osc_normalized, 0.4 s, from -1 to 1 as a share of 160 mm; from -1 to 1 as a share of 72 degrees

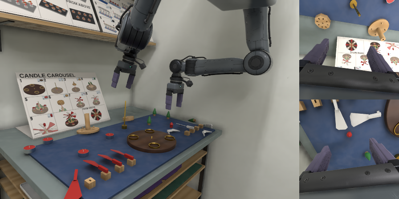R 320 -229 981, 0 0 -100, 0 100 0, 94. L 530 -43 1072, 21 12 -97, -2 99 11, 94. Base. Camera -207 644 1203, 61 -77 -19, -77 -63 7

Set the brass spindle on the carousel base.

[0.000, 0.000, 0.000, 0.000, 0.000, 0.000, -1.00, -0.173, 0.055, -0.207, -0.055, 0.082, -0.002, -1.00, 0.000, 0.000, 0.000]
